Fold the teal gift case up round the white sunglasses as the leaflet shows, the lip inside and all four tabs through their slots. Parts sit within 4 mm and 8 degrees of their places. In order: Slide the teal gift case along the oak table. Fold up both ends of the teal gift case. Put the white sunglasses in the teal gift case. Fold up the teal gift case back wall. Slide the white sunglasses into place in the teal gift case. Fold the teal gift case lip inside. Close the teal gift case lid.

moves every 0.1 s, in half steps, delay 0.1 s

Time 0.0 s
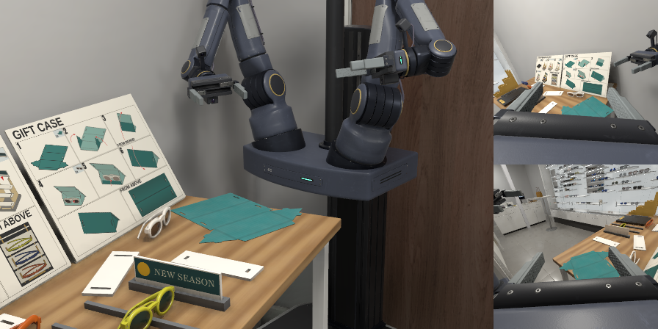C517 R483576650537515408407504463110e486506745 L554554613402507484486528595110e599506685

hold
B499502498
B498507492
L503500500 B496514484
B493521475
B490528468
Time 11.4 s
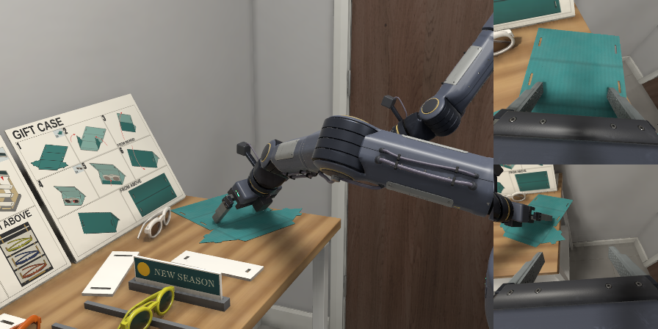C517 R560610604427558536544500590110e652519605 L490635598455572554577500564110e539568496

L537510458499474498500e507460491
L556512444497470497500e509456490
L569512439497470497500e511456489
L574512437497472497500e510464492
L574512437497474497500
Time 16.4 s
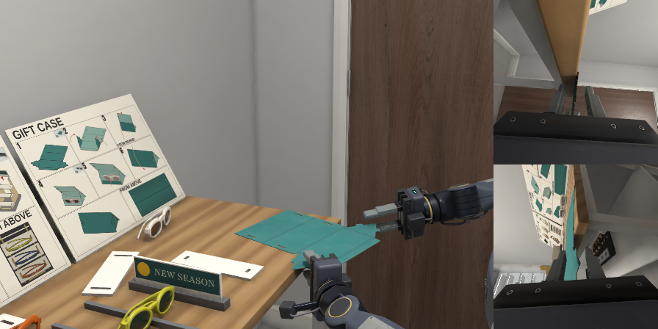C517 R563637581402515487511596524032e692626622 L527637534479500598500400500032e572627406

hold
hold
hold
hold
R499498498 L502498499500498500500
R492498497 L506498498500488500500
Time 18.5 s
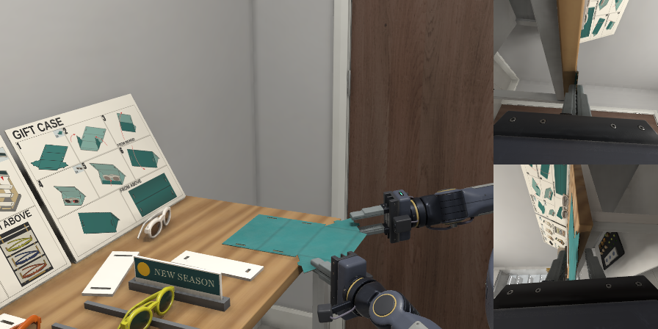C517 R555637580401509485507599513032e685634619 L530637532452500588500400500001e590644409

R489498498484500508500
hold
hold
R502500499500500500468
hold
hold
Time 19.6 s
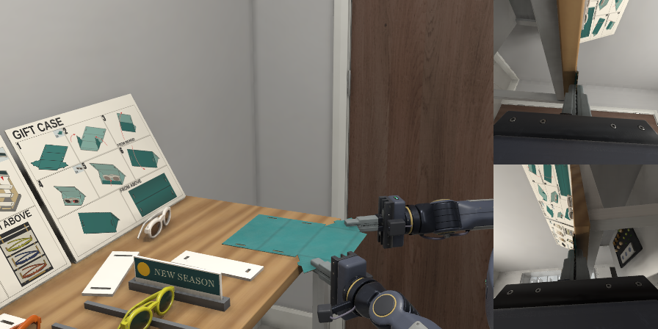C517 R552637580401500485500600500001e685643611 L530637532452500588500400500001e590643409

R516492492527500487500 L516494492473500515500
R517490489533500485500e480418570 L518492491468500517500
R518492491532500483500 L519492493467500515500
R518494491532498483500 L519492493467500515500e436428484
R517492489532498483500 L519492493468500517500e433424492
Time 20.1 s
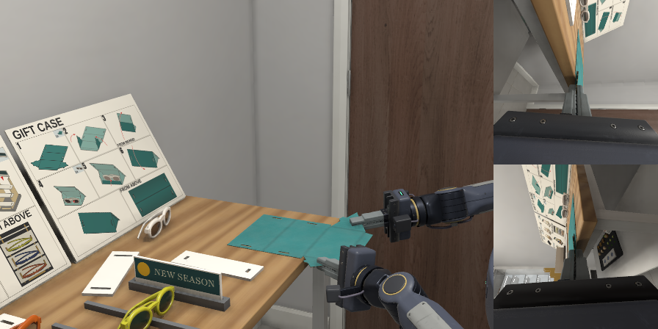C517 R556636578402516487513596525001e679623628 L534636531450516585512404526001e576628403

R515492488532498483500 L517494494468502517500e436426501
R517492487532498483500 L519494495465502516500
R517494487532498483500 L520494497467502515500
R517494487533498485500 L520494497468502517500
R516494485533498485500 L522494496468502517500
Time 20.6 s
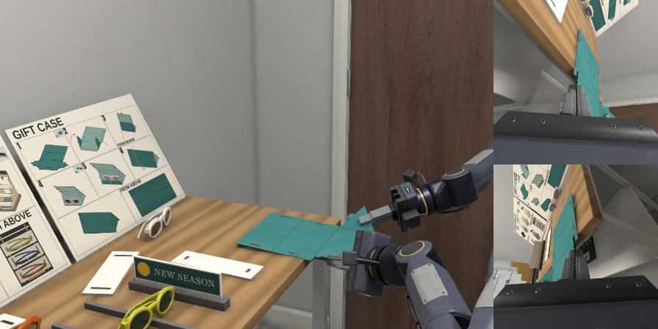C517 R560634575406534495526581553001e664602637 L539634529447534577526419553001e559610407

R516494485532498483500 L522494496467502515500
R514494486532500483500 L520496497467502515500
R514494486532500483500 L520496497468500517500
R514494486532498483500 L523496498468500517500
R514496486530500484500 L521496498467502515500
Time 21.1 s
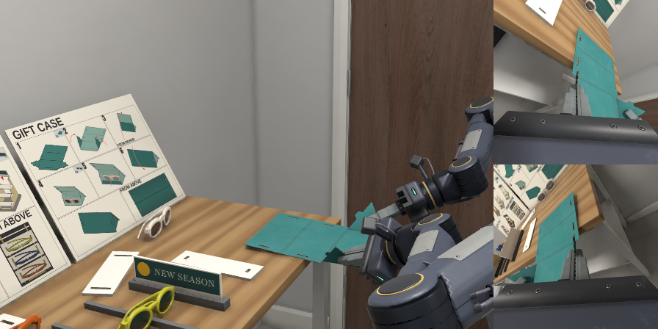C517 R564633571412546507536558573001e648589637 L543633528441546566536442573001e547599418

R515498483532500483500 L520496497467502515500
R513498484532500483500 L520498497469502514500
R514500486530500482500 L521500498468502512500
R514500486526500479500 L521500498465502509500
R512502487525498475500 L519502499464502505500
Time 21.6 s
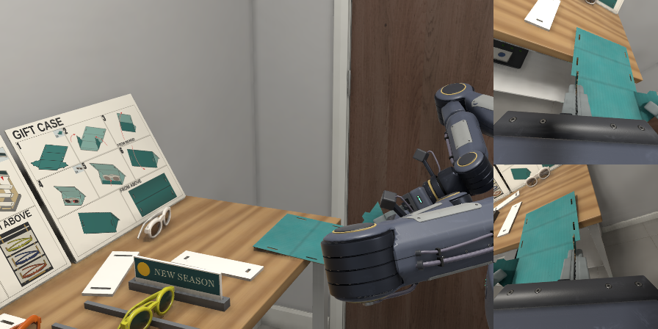C517 R568632567421557523543524587001e622578627 L549632527433557548542475587001e534589446

R508506488524498474500 L516504498465502503500
R505508492515498473500 L511508500470502494500
R500512496506498470500 L505512502473502487500
R493516503495498470500 L495514504479502478500
R486518508487500466500 L486516508482502470500
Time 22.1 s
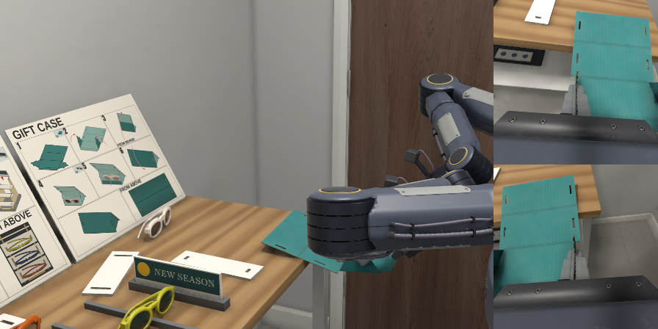C517 R569634565435569531544501590001e614572622 L551634528435569532544499590001e532584457

R481516512484502465500 L480516510483500466500
R477516513483502466500 L476516511484500465500
R473516515483502468500 L475516512485500467500
R472514515483502468500e503502501 L471514513483500468500e500508494
R470514516485502467500e494516500 L467512515483500468500e498512505
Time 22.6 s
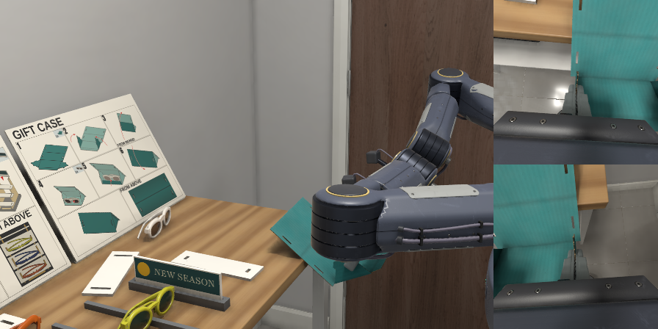C517 R563639568460589520544500590001e620570625 L546639531460589520544500590001e533582450

R468512517486500469500e492516501 L465510516486500469500e498510511
R475508514489500476500e487514494 L473506513489500476500e497508514
R482504509491502482500e487512494 L482504509492500484500
R486502508495500487500e487514494 L488502507493500488500
R486502508495500487500e484512491 L486500508493500488500
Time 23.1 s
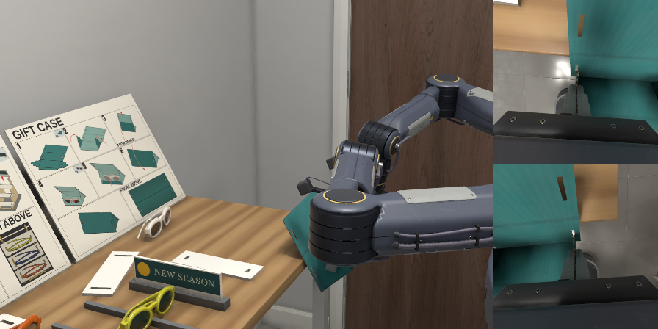C517 R556642572484598508544500590001e618574624 L538642534484598508544500590001e532585453

R484504508495500487500 L486502508493500488500
R486502508496500489500 L486502508496500489500
R493502503497500493500 L493500503497500493500
hold
hold
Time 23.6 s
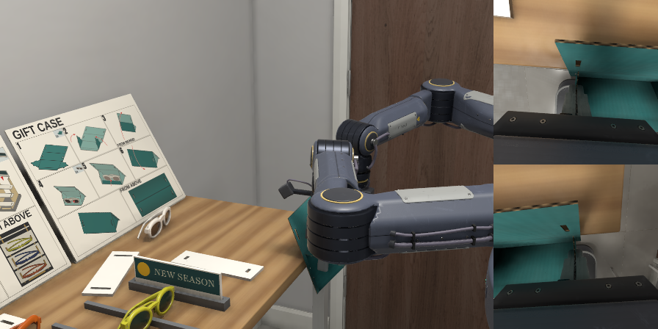C517 R553642573495600503544500590001e615576622 L535642536495600503545500589001e532585456

hold
R507472502506500517500 L510470498506498517500
R517442500514500531500 L521440498514498531500
R521434505517500534500 L523434504517500534500e504458488
R510444515517500534500 L511446513517500534500e503472501
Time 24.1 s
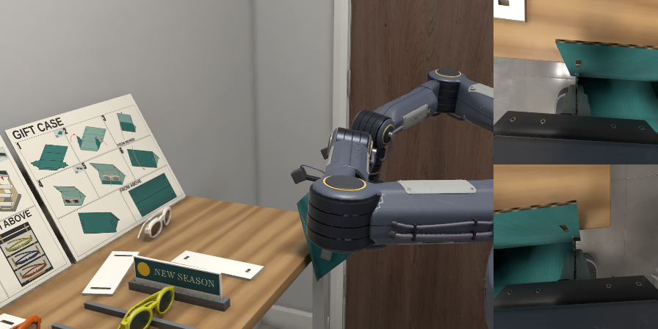C517 R555633574477597511544500590001e621567625 L537633536477597511544500590001e532578454

R496456527517500534500e537472513 L497458527517500534500
R487466537517500534500e535484514 L488466537516500535500
R479474545517500534500e534492515 L479474545516500535500
R472480549517500534500e528500513 L472482549517500534500
R465490554517500534500 L465490554517502534500
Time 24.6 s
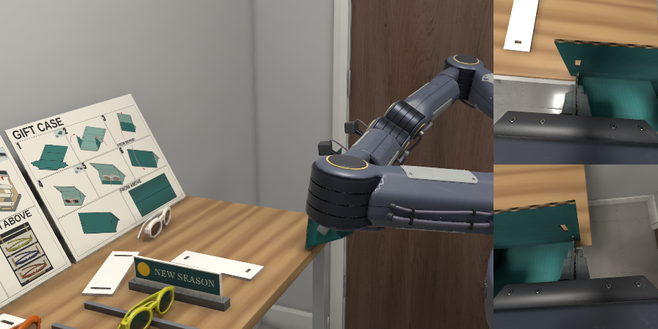C517 R550624584448581525544500590001e630563628 L533624547448581525544500590001e532574460

R462496557517500534500 L462496557516502535500
R459500561517502534500 L458502559516500535500
R455506560517502532500 L456508560517500532500
R446514566513500523500e507548512 L447516563511500524500
R442520567507500512500e501544508 L443522565507500512500
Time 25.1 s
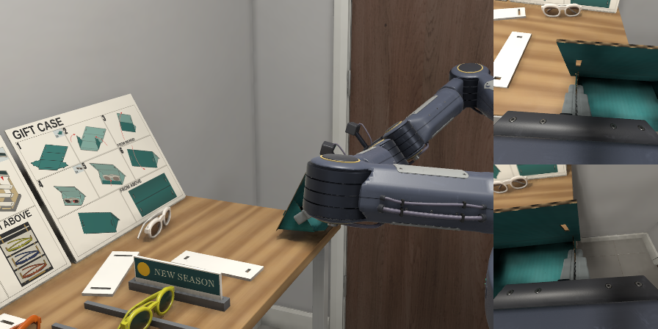C517 R538626601428560535543500590001e635571632 L521626563428560535544500590001e532578472

R457520549e494526502 L457522549502500506500
R478516526 L476518526
R488514513 L487516511501502502500
R492516507500502500515 L492518507501502502515
R495512504 L495514504
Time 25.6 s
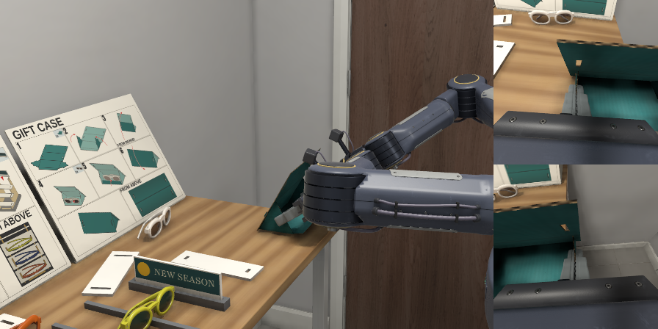C517 R531631609426557535543500590001e635575633 L513631571427557536544500590001e533581477

L500506500500500500500
hold
hold
hold
hold
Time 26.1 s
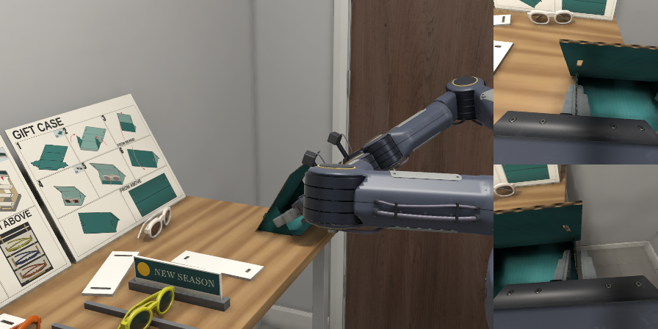C517 R530632609427558536544500590016e634577633 L513631572426557536544500590001e533582478

hold
R507494495 L505494496
R530474484 L530476484
R553458475500498500504 L554456468500500500540e499478487
R551462489497488493500 L559452443502500499540e497478465
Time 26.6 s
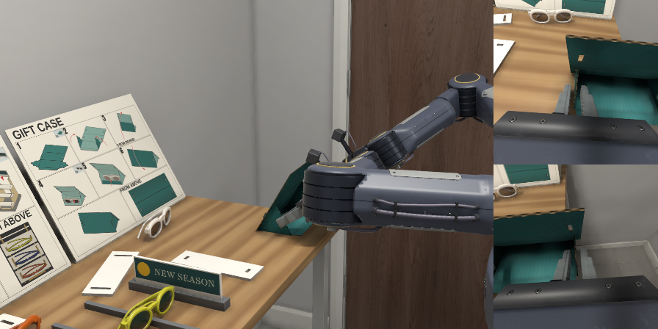C517 R534628607426558536544500590016e636575633 L517629570426557536544500590023e533581477

R535478508494478483500 L542462426503500497536e497476441
R524486519491470482500 L500468421e499474419
R518486523492468484500 L456472425502498499500e503480407
R511486524494466485500e541448489 L425480443502496499500e504488417
R506488528498466488500 L408488460502494499500e507494435
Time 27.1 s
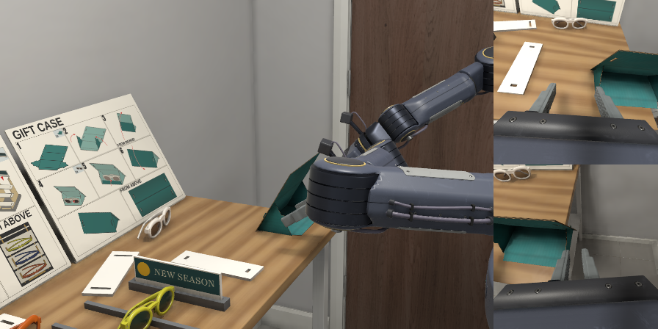C517 R542623611429569515522501598020e650559633 L518619552427557537544498590066e532575460

R503490529500464494500 L399494477501494502500e505502457
R498490529501464497500 L395500489501494504500
R494494528505464502500 L397506499501492504500
R490498525506464504500 L400508506501492504500
R489498521507464508500 L401510517500492504500
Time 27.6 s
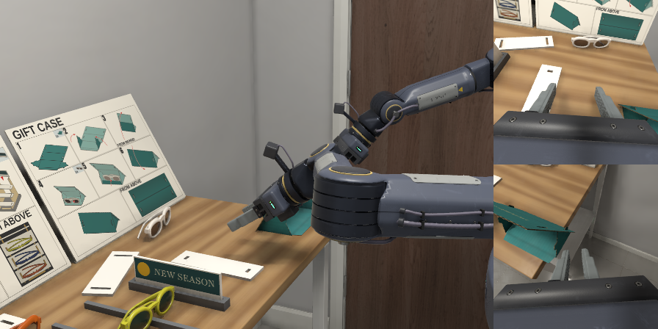C517 R541621619430571493490499599020e657558634 L490619548424556533538497593066e533575451

R488498520508464510500 L400516524500492504500
R489500515508466514500 L408520533500492506500e493534559
R488500513508468516500 L410524539500490506500e495540571
R487500511509470518500 L421528550500488506500
R488500507507470519500 L430530557500488506500
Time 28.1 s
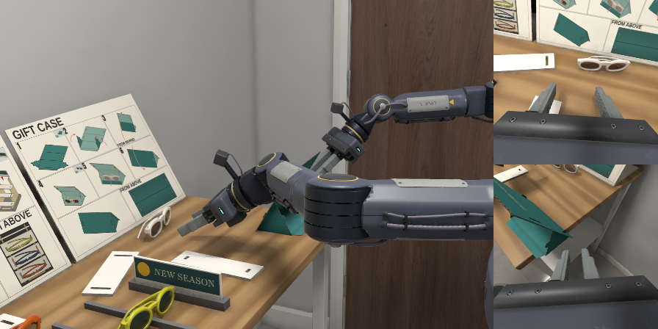C517 R538621624427564475460489591020e659579638 L463625556419553526530499595066e532582464

R489502504506470521500 L446528555500490506500
R490500502505472519500 L464524546500492504500
R494500500503482514500 L485512527
hold
L504498499501500502500
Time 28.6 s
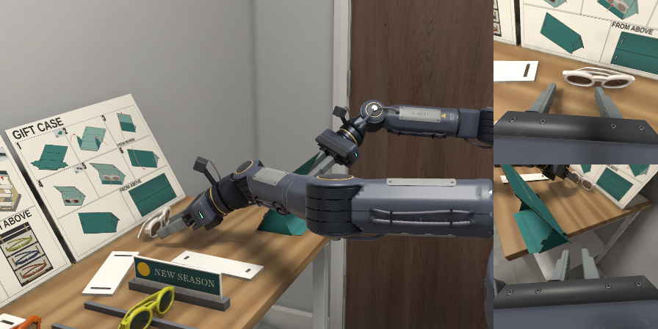C517 R535622625425554461443478579020e657596637 L452631568416550520523500597066e534589485

hold
hold
R497500493499488509500 L485512506
R493500488498476516500 L469520514
R491502488495472521500 L469520514
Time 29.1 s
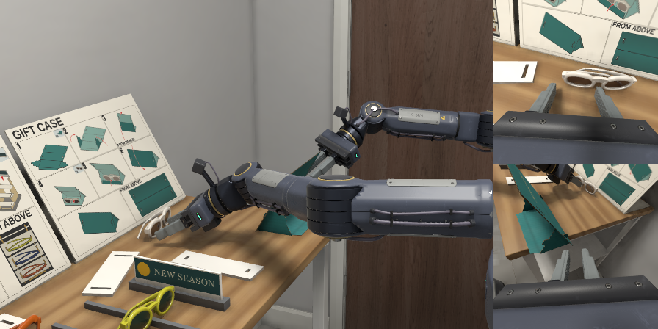C517 R535622624425551457440476576020e656598637 L450633569416550520523500597066e535590487

R493500488496472523500 L479512506
R495500487496472523500 L489508500
R495498487495474521500 L497506499
R496500491496484512500
hold
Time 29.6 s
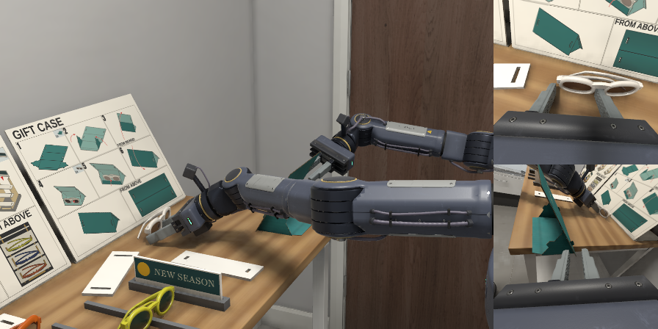C517 R533622622431534436428466560020e647612632 L446635570416550520523500597066e537593493

hold
L499506496500498500489
hold
L499506496499500498500
hold
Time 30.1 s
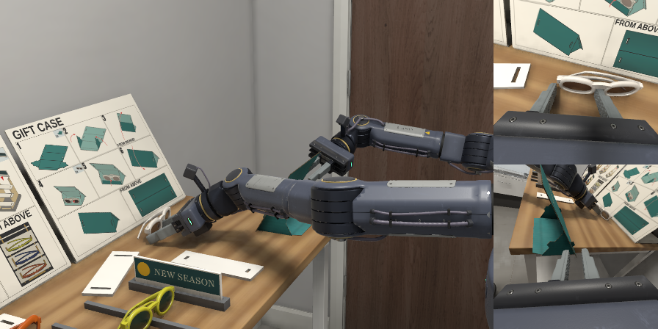C517 R533622622431534436428466560020e646612632 L446635570415549520523500597059e537593493

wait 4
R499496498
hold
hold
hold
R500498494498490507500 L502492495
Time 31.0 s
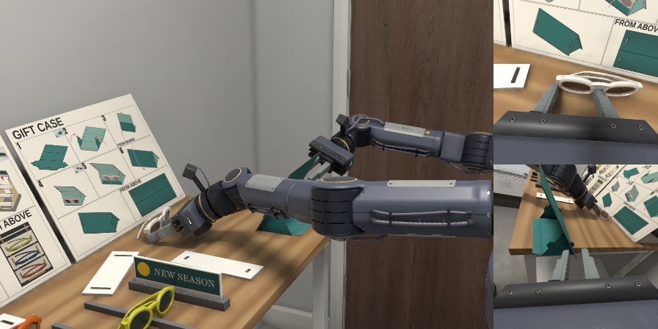C517 R532622622431534436428466560020e646612632 L446635570415550520523500597058e537593493

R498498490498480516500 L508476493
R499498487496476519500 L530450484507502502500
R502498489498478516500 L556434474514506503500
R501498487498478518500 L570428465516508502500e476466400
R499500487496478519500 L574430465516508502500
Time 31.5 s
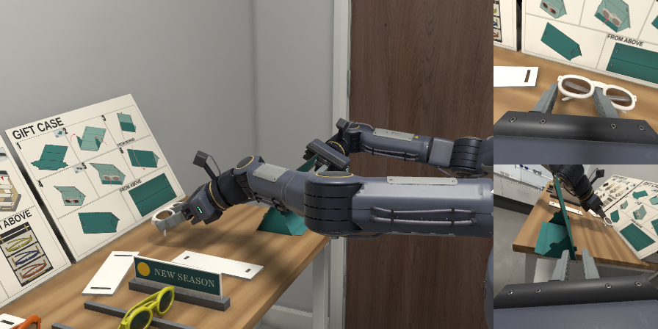C517 R532622620439523424423457548020e639614630 L454624567416547525526495597060e533587482

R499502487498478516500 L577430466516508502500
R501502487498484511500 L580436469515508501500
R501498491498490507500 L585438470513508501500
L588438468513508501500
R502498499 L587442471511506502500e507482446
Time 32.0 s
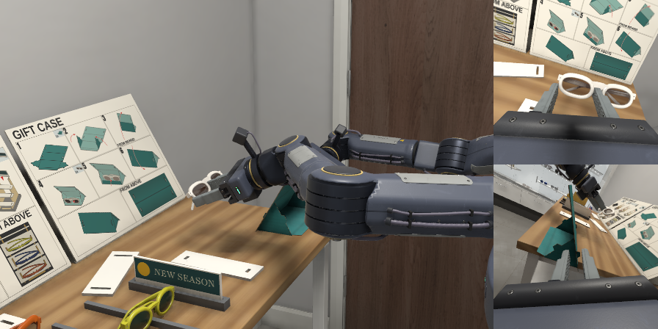C517 R532623618449515415422449537020e628613626 L478606557417541539534481592058e532576456

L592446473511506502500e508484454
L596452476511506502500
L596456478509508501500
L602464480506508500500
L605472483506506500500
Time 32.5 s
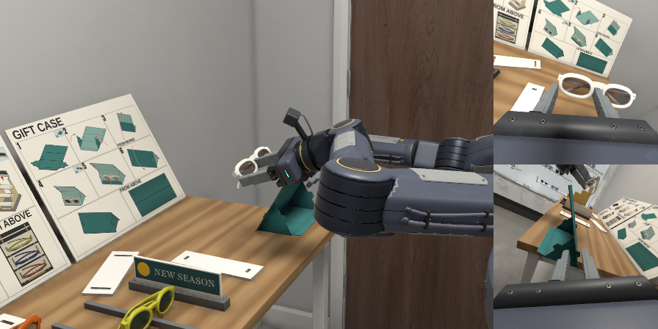C517 R532623618449515415422449537020e628613626 L501594551420537547540474588058e534572447

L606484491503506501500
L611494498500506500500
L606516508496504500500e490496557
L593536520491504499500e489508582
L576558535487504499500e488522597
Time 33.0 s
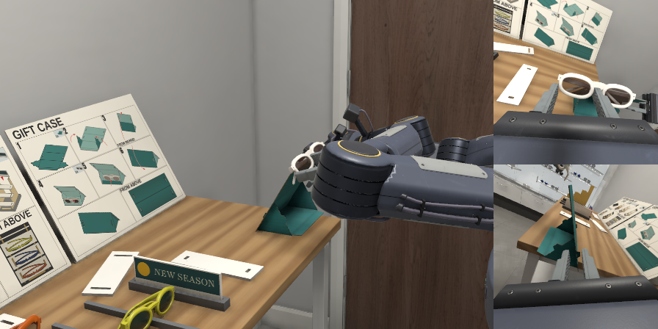C517 R532623618449515415422449537020e628613626 L529595551422537551544474586058e534567452

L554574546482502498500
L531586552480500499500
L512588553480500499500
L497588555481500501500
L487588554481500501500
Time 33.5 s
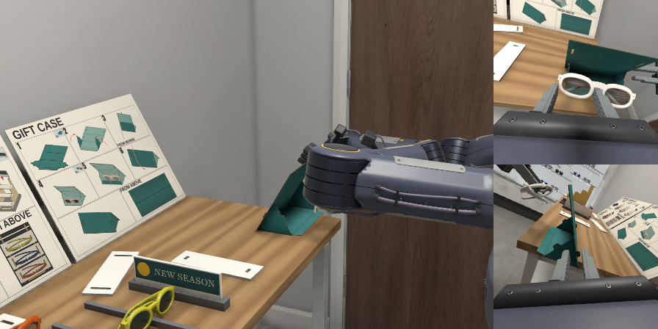C517 R532623618449515415422449537020e628613626 L538616565423545544545489589058e533575478

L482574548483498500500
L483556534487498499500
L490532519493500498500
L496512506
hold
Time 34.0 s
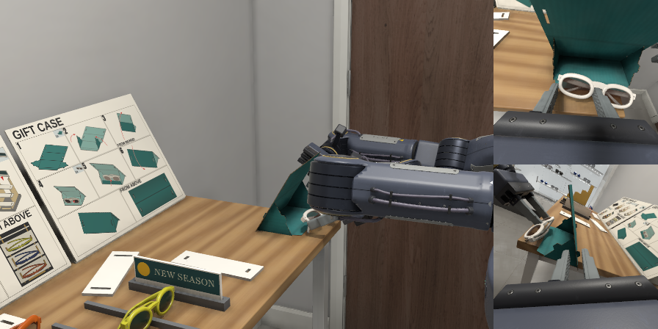C517 R532623618449515415422449537020e628613626 L534631575422550538543500590058e536582491

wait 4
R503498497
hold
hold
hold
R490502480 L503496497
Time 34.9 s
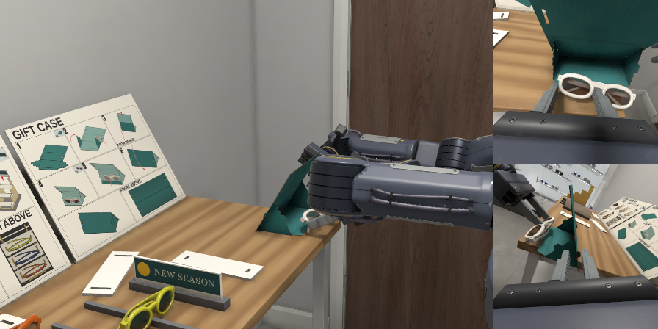C517 R532623618449515415422449537020e628613626 L534631575422550538544500590058e536583491

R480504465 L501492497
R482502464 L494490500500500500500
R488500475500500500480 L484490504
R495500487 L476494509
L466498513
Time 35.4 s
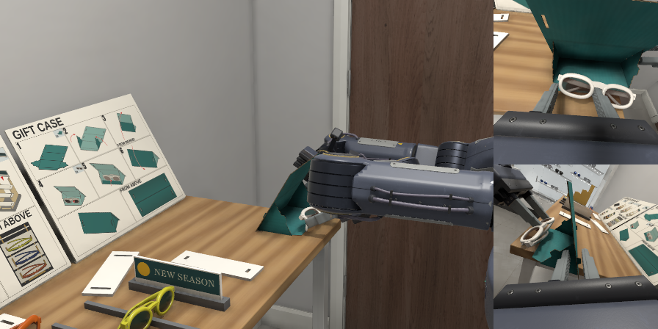C517 R528624612449515415422450537020e627615624 L533630576422550538544500590058e536581491

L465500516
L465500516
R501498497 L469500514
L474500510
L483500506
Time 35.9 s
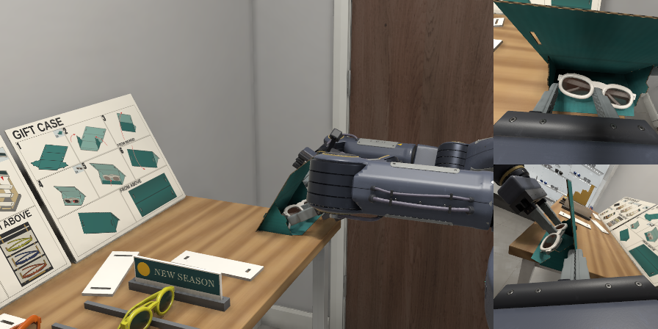C517 R528624611449515415422450538000e627616624 L522631580422550538543500590058e536581490

L491500504
L503500497
L513502491
L517502489e500508500
L517502489e500510500
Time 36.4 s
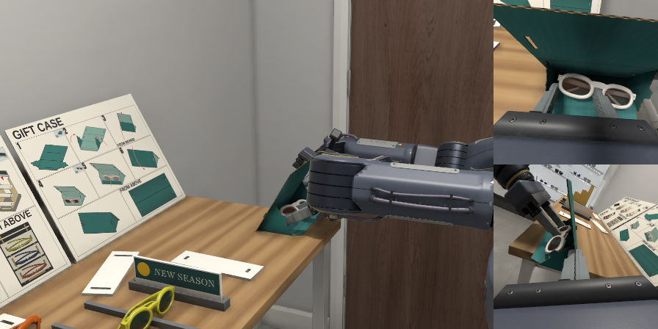C517 R528624611449515415422449537000e627616624 L522631581422550538544500590058e535582490

L518504491
L520508490
L520510490
L516508492
L510504494
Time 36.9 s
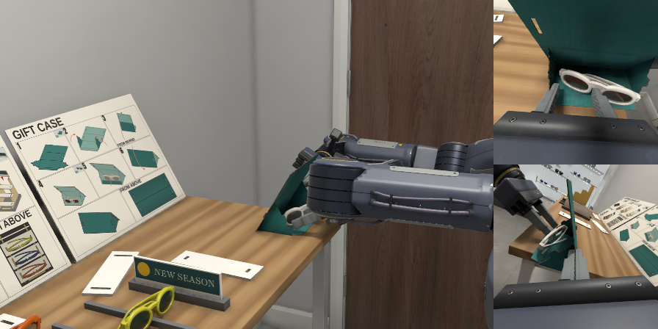C517 R528624611449515415422450537000e627616624 L527633578422550538544500590055e536584490

hold
hold
L512498493
L523498487
L528500485
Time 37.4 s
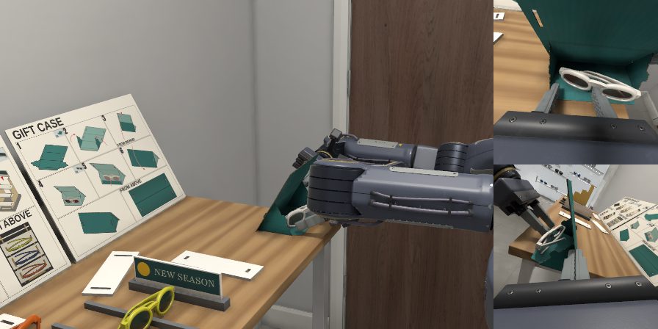C517 R528624611449515415422450537000e627616624 L528633578422550538544500590055e536584490

L530500489500502500511
L539498506500514500500
L542496527500526500500
L537496541500530500500
L529496547500528500500
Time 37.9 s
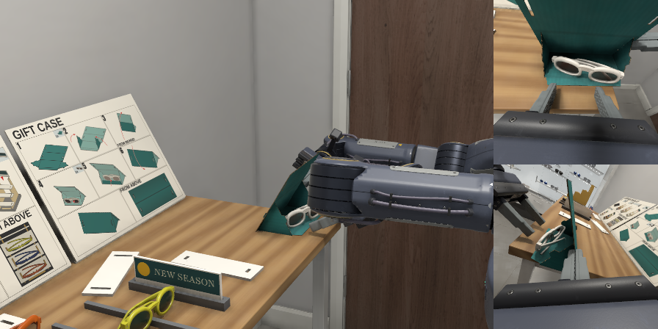C517 R528624611449515415422449537000e627616624 L539633580428550548555500584066e536583492

L518496542502522499500
L508498533502516499500
L503498518
hold
hold
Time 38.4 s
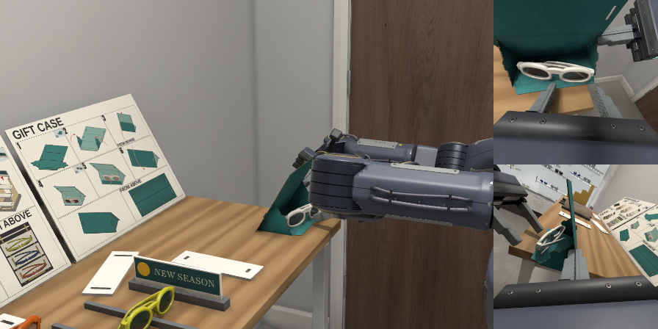C517 R528624611449515415422450537000e627616624 L542633589435550558567500575066e537582493

hold
hold
hold
L500498496
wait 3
L490504506500502500500
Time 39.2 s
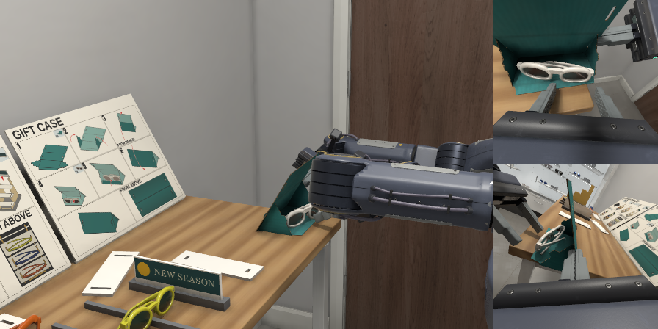C517 R528624611449515415422449538000e627616624 L542633588435550558567500575066e536582493

L480508516
L477508518
L482504515
L487502509
L493500505
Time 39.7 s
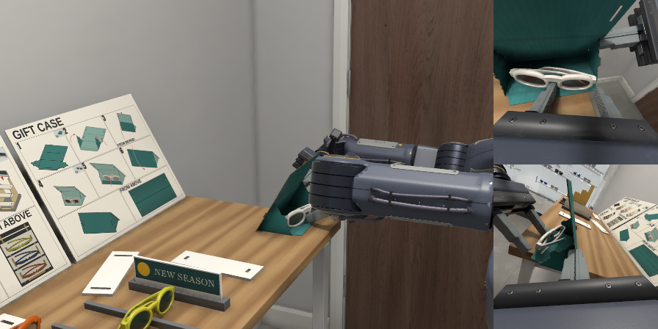C517 R528624611449515415422450538000e627616624 L537635593436550558567500574066e537583494

L496500501
hold
hold
L501500497500500500489
hold
hold
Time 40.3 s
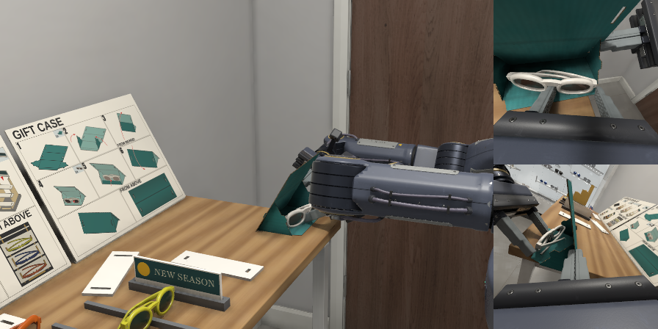C517 R528624611449515415422449538000e627616624 L536635593436550558567500574066e537583494

hold
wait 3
L502498499
L500496500500498500500
L493496503500492500500
L485496506500486500500
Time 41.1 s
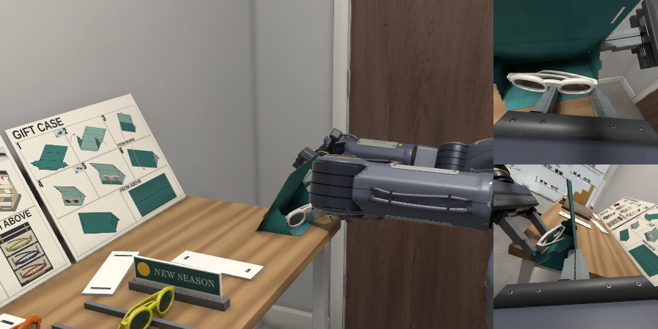C517 R528624611449515415422450538000e627616624 L536635594435550558567500575058e537583494

L481496507500482500500
L481498505500480500500
L481498507501480502500
L481498507501480502500
L481496507500482500500
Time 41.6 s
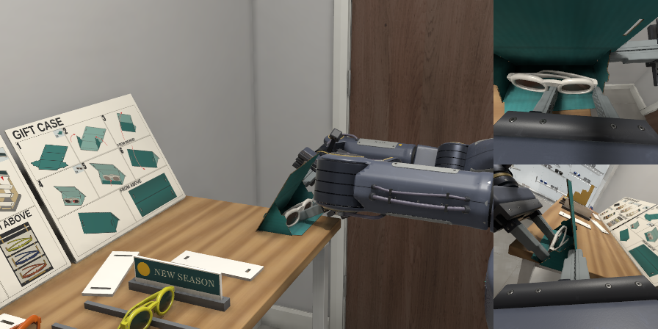C517 R528624611449515415422450538000e627616624 L531635596427550546554500584058e540585501

L482498505500484500500
L488500502500490500500
L494500500
L497500499
hold
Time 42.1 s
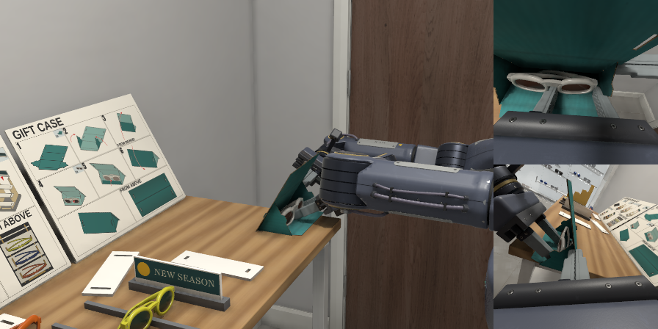C517 R528624611449515415422450538000e627616624 L527635598422550538543500590058e542586506

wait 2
L502500499500500500510
L502500499500500500504
hold
L505500496
L510500494
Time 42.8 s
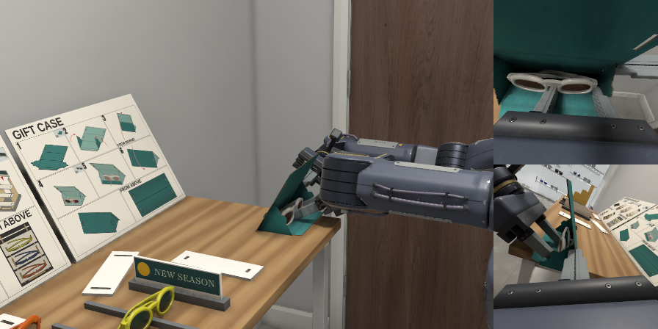C517 R528624611449515415422450538000e627616624 L527635598422550538543500590062e542586506

L517500489
L524498484
L533490481
L539482479
L528484485
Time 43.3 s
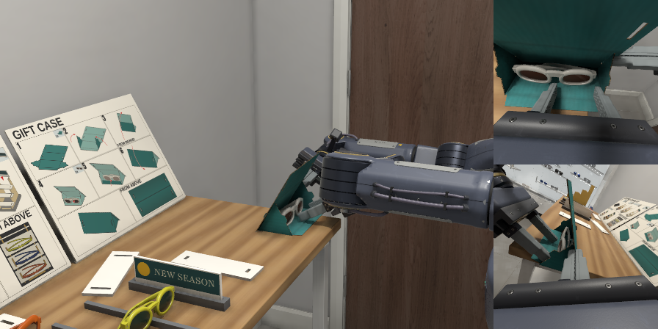C517 R528624611449515415422450538000e627616624 L532634595422550538544500590062e542585506

hold
L501498497
hold
hold
hold
R509498479 L524494484503500503460e500510500
